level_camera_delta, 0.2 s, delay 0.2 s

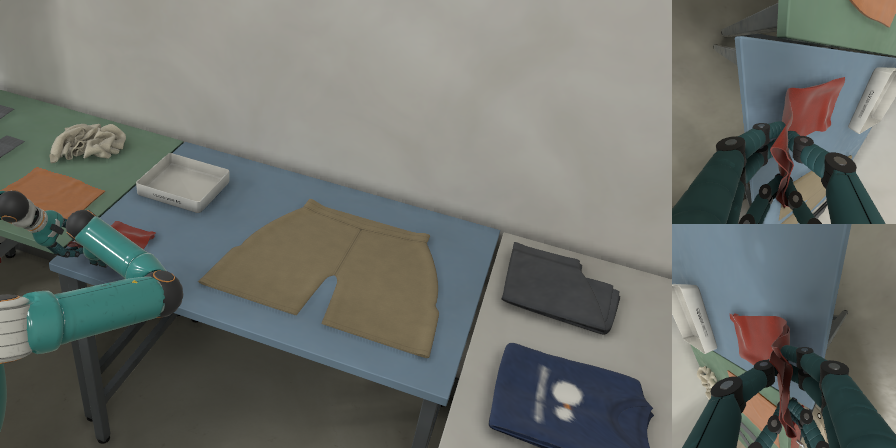R -476 1208 1417, 1 82 58, -24 56 -79, 0, tips 0 -8 147, 12 5 148, -12 5 147. L -563 1212 1445, 41 81 43, 25 -55 80, 0, tips 0 8 147, 12 -6 148, -12 -8 148. Base. Camera 2093, 5 60 80, 100 -9 0

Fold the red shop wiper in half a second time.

R508483523477501506500t500516492i500486493m500489495 L506484524477499506501t500482491i500513494m500515493 B500500500
